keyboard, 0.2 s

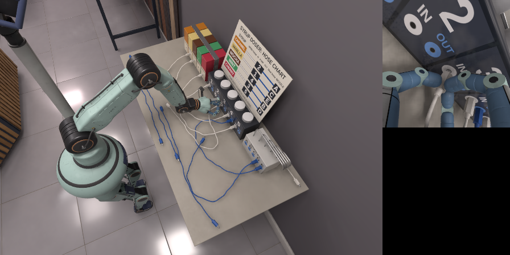R 153 1033 733, 83 47 30, 51 -42 -75, 9, tips 0 -15 133, 5 3 129, -12 9 133. Base. Camera 1086, 0 87 49, 100 1 0

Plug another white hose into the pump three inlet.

> x9 thumb 0 -3 2 index 1 0 0 middle -4 3 4
